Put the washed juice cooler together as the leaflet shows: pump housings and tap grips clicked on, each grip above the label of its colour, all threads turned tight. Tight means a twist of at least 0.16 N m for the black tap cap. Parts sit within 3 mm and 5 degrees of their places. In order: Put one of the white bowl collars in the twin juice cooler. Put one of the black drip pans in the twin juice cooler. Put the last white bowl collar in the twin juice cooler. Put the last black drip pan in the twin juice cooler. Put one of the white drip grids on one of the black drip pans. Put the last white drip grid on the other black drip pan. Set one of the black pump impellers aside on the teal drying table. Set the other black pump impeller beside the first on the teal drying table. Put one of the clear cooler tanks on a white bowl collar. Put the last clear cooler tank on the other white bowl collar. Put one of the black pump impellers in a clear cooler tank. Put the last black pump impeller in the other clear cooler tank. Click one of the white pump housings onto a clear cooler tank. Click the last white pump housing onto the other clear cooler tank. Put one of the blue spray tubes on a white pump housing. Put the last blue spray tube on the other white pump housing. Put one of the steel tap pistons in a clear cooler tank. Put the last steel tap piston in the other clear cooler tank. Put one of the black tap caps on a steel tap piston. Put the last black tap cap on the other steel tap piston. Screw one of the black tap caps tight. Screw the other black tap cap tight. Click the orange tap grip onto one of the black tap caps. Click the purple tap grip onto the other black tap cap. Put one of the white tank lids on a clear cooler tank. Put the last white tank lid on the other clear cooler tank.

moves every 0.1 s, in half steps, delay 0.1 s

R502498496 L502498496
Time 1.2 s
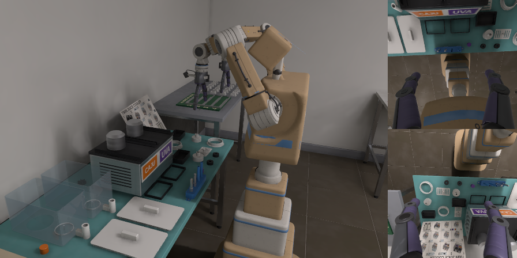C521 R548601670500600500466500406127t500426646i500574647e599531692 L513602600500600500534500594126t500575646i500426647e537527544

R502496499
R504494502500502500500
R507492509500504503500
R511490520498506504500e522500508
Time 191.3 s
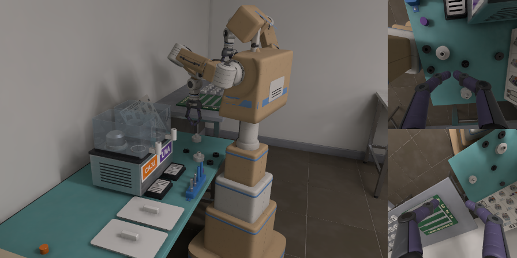C521 R556595760494600507422499438052t500465646i500534646e613523761 L506658678500600500408500538001t500508646i500490646e487554639

R521546507e516510508 L492448471i500505500
R529572510500492500500e521526519 L485428453500496500500t500497499i500505498
R534590514500480500500e519546531 L480416442500488500500t500496498i500506497
R536596517499462498500e522558534 L476412437502482499500t500495498i500506497
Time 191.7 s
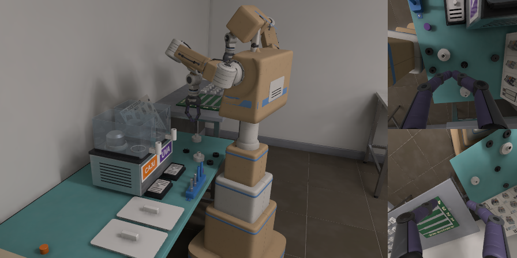C521 R560605762494600506423500436057t500463646i500536646e617526764 L504648672500600500407500538000t500506646i500493647e484547632

R538596519499446498500e523562533 L473414434502480499500
R542596520499434498500e528570532 L468414431502476499500
R547594521499432496500e532578531 L465416431502472499500
R553592522500432497500e533580522 L461418431502466499500t500497498
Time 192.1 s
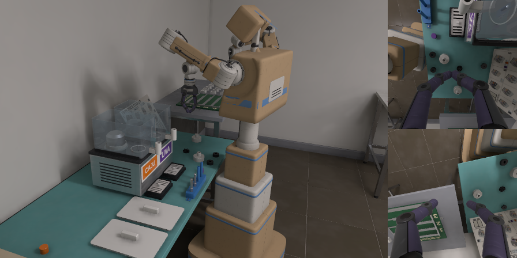C521 R568626766494600503451499413058t500463646i500536646e622539771 L498630659500600503403499524000t500506646i500493647e478534614

R556590519500436497500e538576516 L454422432502462499500i500505498
R558588518500440497500e539576510 L445428434502460499500
R558586518503444498500e535572503 L439436436502458499500
R561586518503448498500e540564499 L432438437502456499500
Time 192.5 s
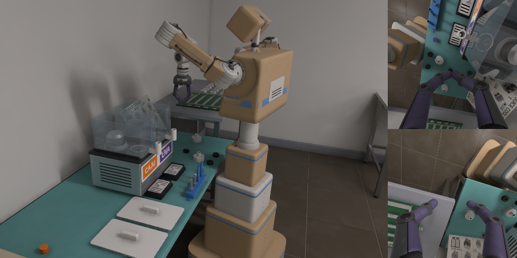C521 R579646771496600499497499400058t500463646i500536646e631556774 L489614646499600505400499497000t500506646i500493647e478526591

R562586517503450498500e538558493 L429440436502458499500t500497499e524480427
R560586514503454498500e532546492 L429442436501460502500e527478438
R557586514502456499500 L432446437501462502500e527482448
R544572511503462500500 L442458444501468502500i500504498e523484464
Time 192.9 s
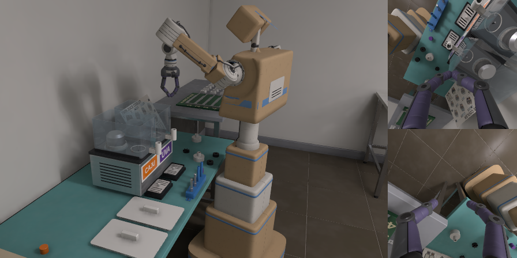C521 R592666775499600499533499406058t500463646i500536646e639568773 L474601633498600507406500467000t500506646i500493647e482523573

R532556508503468500500e505522496 L454472455500472503500e517490476
R517530502503480500500e503518498 L473486473500482503500t500497498
hold
L499498496
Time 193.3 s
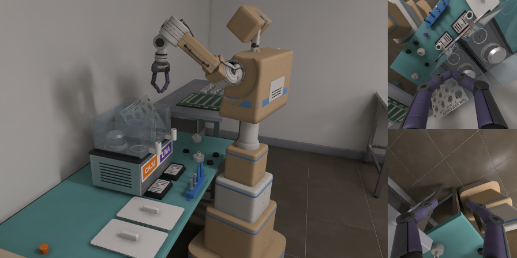C521 R600679777500600500554500416058t500463646i500537646e640573773 L464595624496600508414500450000t500506646i500493646e485521567

Lt500498499
hold
R502498499
L500498497
L499498496
R500496497
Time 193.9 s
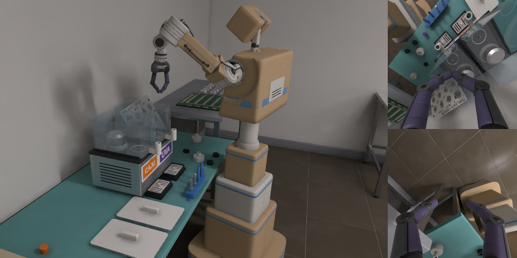C521 R600679777500600500554500416058t500463646i500537646e641573772 L464595624495600508414500449000t500506645i500493646e485521567

hold
hold
hold
B500505504
B500514512
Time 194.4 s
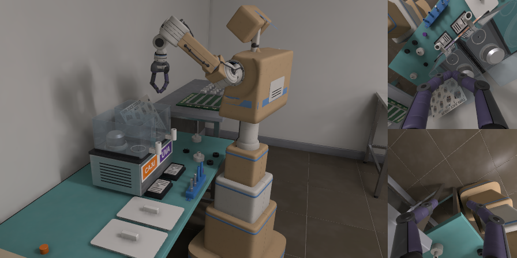C521 R600679777500600500554500416058t500463646i500537646e641573772 L464595624495600507414500449000t500506645i500493646e485521567

B501524520
Lt500498499 B501535528
Li500503499 B500544536
B500552543
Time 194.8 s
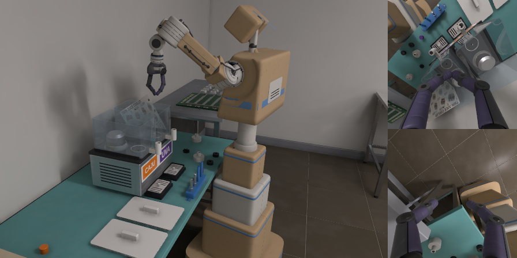C521 R586679770500600500559500419058t500463646i500537646e628573768 L459595609495600507417499444000t500506645i500493646e484522553

B499559549
B499564554
B499566556
B499568556
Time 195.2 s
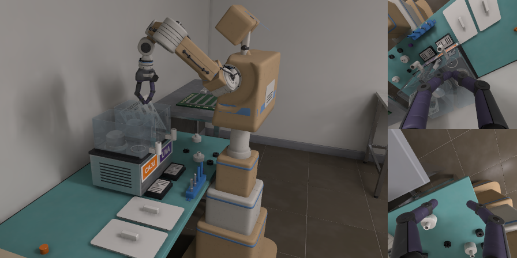C521 R555679748500600500570500428058t500463646i500537646e597573752 L452595571494600506426500433000t500506645i500493646e485521519

B499569556
Li500503498 B499566555
B499560551
B500555546
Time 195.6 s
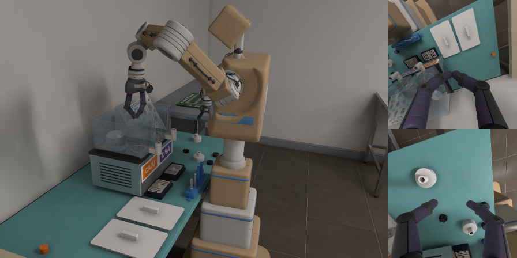C521 R523679718500600500581500441058t500463646i500537646e563573729 L450595526493600506438500422000t500506645i500493646e492521481

B500548539
B500539532
B500529524
B500518516
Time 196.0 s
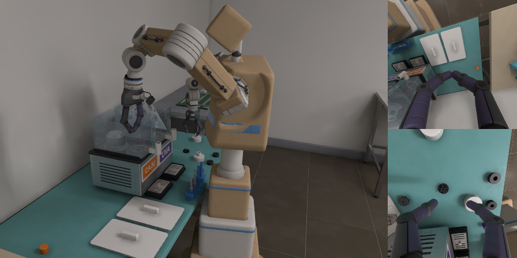C521 R503678692500600500587500451058t500463646i500537646e542573708 L454595493492600505448500415000t500506645i500493646e500521454

B500508507
hold
hold
hold
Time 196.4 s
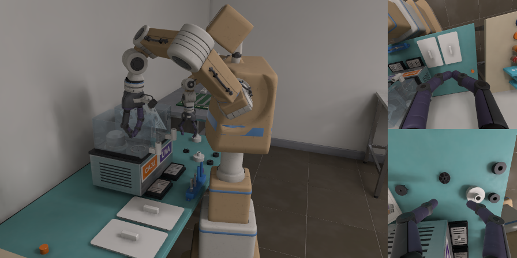C521 R499679687500600500589500454058t500463646i500537646e537573703 L456595486492600504450500413000t500506645i500493646e503521448

hold
hold
R494500502505488503500
R486506508510476510500 Li500504499
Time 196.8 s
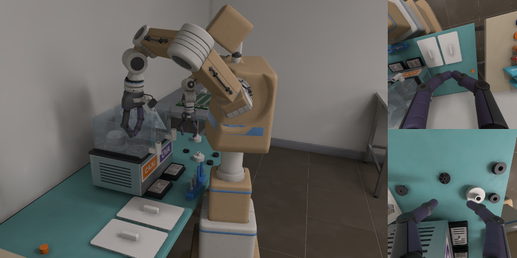C521 R499679687500600500589500454058t500463646i500537646e537573703 L456595486492600504450500413000t500506645i500493646e503521448

R480510511514466514500
R477510513518458516500
R474510513520456515500
R473512514521456517500
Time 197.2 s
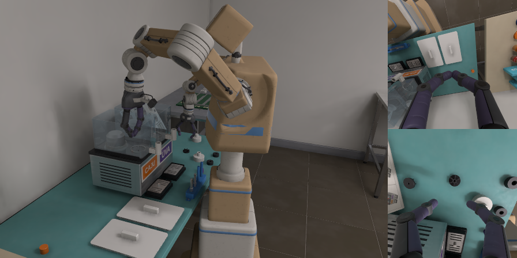C521 R494681690490599509597512477058t500463646i500537646e537574703 L456595487492600504450500413000t500506645i500493646e503521448

R472512517522456518500
R472512517522456518500
R472512517524456517500
R472512517525456516500
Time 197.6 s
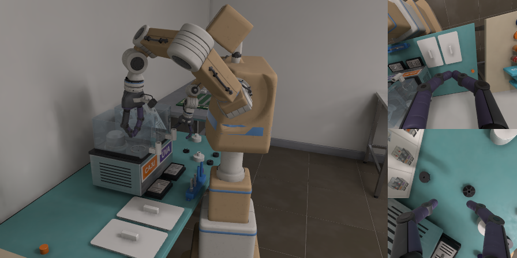C521 R488684693474595518596524512058t500463646i500537646e537576703 L456595486492600504450500413000t500506645i500493646e503521448

R474512516525458516500e506520498
R473512514527458517500e505526496
R470512514529462518500e495528494
R464514516533466519500e487538490
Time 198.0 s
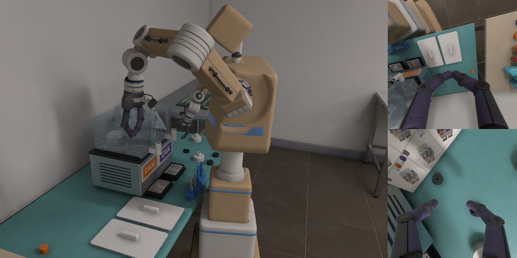C521 R481688697458587524584528546058t500463646i500537646e538580702 L456595487492600504450500413000t500506645i500493646e503521448

R457512514536476523500
R452512510541488526500
R449512510544494526500
R452512507543496522500
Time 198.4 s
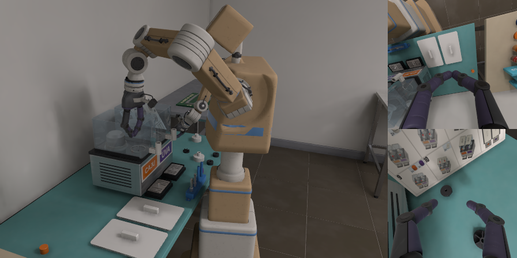C521 R471691701440572537570524567058t500463646i500537646e532590699 L456595487492600504450500413000t500506645i500493646e503521448

R455510505542498518500
R458510502541500516500
R464508503537502511500
R471506502529502508500
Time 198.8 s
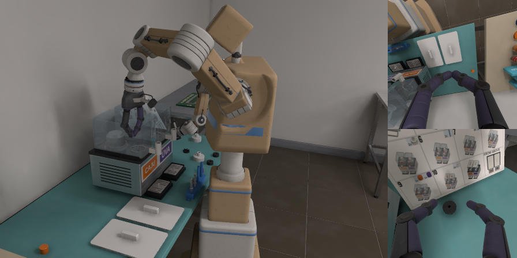C521 R461693703432549554566510574058t500463646i500537646e522606687 L456595486492600504450500413000t500506645i500493646e503521448

R477504500523502507500
R484500500515502506500
R493498501508502504500
hold
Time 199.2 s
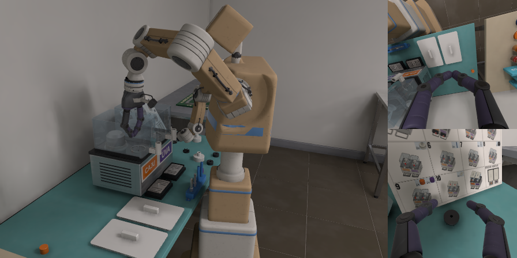C521 R455694704430536562567501575058t500463646i500537646e519614679 L456595486492600504450500413000t500506645i500493646e503521448

hold
R502498499
hold
R502500499 Li500503499
R502518499
R502540496
